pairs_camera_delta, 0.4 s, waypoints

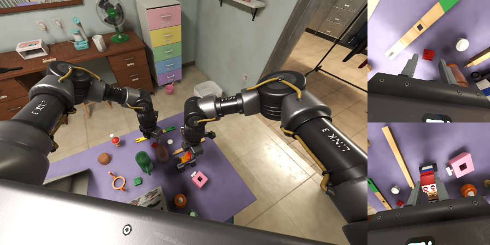R 36 148 687, -1 61 79, 44 71 -54, 31. L -166 96 798, -1 61 79, 89 36 -27, 50. Base. Camera 751, 0 -60 -80

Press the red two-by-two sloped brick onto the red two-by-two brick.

R: position x=+0 y=+6 z=+8 rotation rx=+0.6 ry=+0.1 rz=-0.7 grip=-30 | L: position x=-1 y=+1 z=+0 rotation rx=+0.0 ry=+0.1 rz=+0.2 | base forward=+0 left=+0 turn_left=+0.0
